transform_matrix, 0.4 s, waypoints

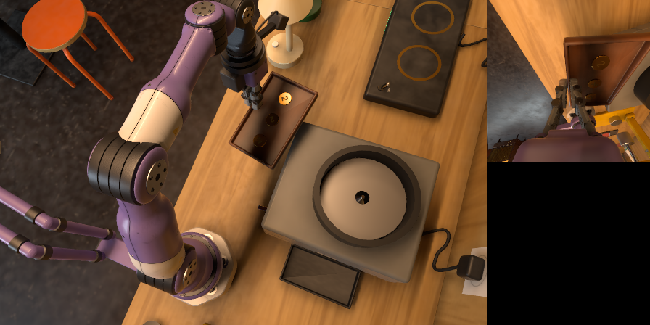R 318 -12 168, -10 -6 -99, -22 -97 8, 4. Camera 62 -181 730, 23 24 -94, 37 -92 -14
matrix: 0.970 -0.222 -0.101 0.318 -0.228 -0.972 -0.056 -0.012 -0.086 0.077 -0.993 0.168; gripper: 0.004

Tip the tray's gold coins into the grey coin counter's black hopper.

matrix: 0.903 -0.426 0.059 0.314 -0.411 -0.895 -0.172 -0.078 0.126 0.131 -0.983 0.208; gripper: 0.000
